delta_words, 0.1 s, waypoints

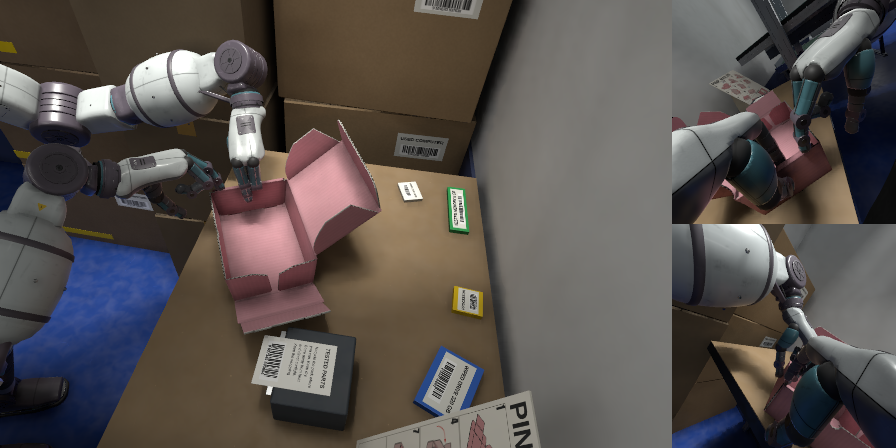R -248 603 611, 39 90 20, 80 -44 41, 50, tips 22 10 154, 22 105 155, 8 54 93. L -152 615 646, 3 99 -15, -25 15 96, 0, tips 22 -41 152, 25 -67 155, 9 -55 79. Base. Camera 1415, 4 74 67, 100 -5 0

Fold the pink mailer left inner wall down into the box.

R right 3 down 14 near 1 tipnear 1 cw 1 tipleft 3 close 3t500500500i500495500m500500500 L right 1 down 9 away 3 ccw 3t500499500i501510496m500500500 B500500500
